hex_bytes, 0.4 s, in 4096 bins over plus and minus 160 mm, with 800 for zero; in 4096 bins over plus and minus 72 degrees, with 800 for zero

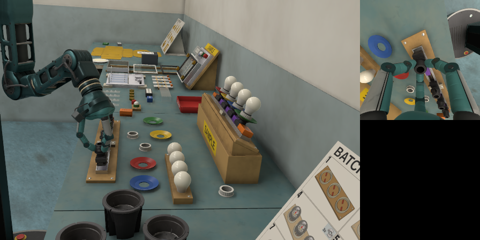R -194 433 929, 11 99 1, -68 6 73, 21, tips 0 -18 151, 17 10 151, -16 9 151. Base. Camera 1318, 2 34 94, 100 -7 0

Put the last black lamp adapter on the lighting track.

7F37FC8297EC7F279EF4E800800800800800800800800800800800800
